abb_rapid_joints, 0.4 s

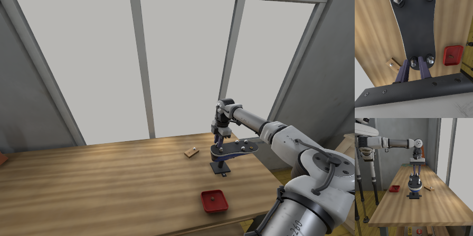R joints 51 108 -93 83 -72 90 96, 807 -81 184, 0 -1 -100, -89 -45 1, 25. Torso joints 610. Base. Camera 259 21 628, 85 20 -49, 23 -97 0
MoveAbsJ [50.6,107.9,-92.8,83.3,-72.2,89.9,95.6], vmax, fine, tool0;
g_MoveTo 24.9;
Set_torso [610.2];
Set_base [0.0,0.0,0.0];

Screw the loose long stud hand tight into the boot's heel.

MoveAbsJ [50.5,104.9,-89.4,83.4,-75.8,92.7,45.4], vmax, fine, tool0;
Set_base [-0.1,-0.1,0.0];
